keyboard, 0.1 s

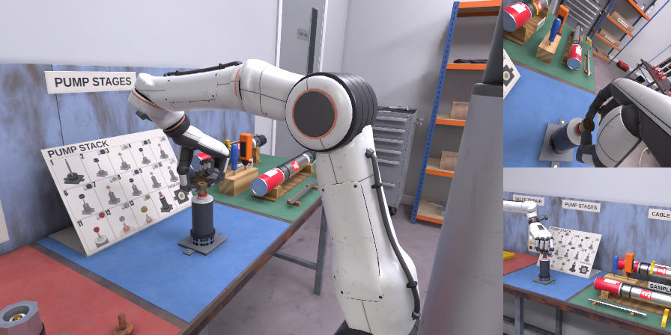R -122 316 801, 0 100 1, 77 0 64, 11, tips 22 43 154, 26 87 155, 9 64 89, -14 61 79, -31 59 72. Camera 1281, 1 30 96, 100 -3 0

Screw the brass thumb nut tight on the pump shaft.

> w1 q1 x11 thumb -4 -9 4 index -1 7 4
